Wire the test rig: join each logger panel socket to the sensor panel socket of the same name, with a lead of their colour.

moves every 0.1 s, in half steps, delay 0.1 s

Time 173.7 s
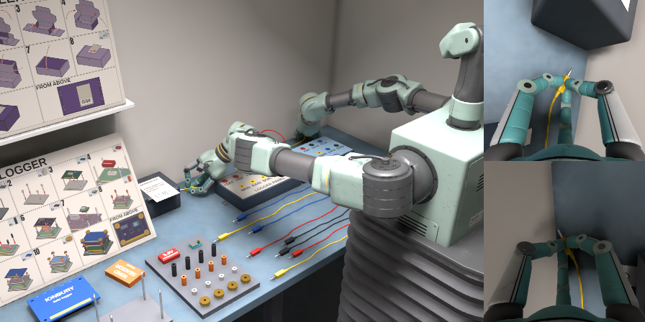C529 R559725704502575567497567425007t500492642i512504644m488503644e614654630 L462725612433574503426433502007t500509642i512497643m488497643e510658543

R503466492i488497494 L503466495m511502495
R504432490m513497494e508458510 L507432497
R503408488e510440511 L510408495
R505422489t500502499 L509422494
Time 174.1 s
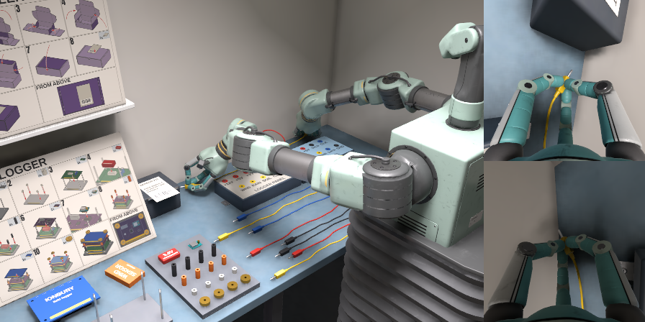C529 R559720703502575566497566425006t500493642i512504644m489503644e616650631 L462721612433575503425433502006t500508641i511497643m488497643e508655542

R504456490i487497494 L506456494
Rm513497493
Li489502495
hold
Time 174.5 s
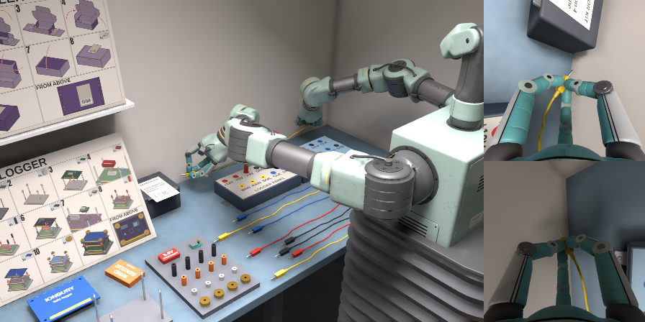C529 R559711702502575566497566425006t500493642i512504644m489503644e618643632 L463711612433575503426433502005t500508641i512497643m488497643e506650541

Ri487498493
hold
Rm513498493 L501494494
R503494495
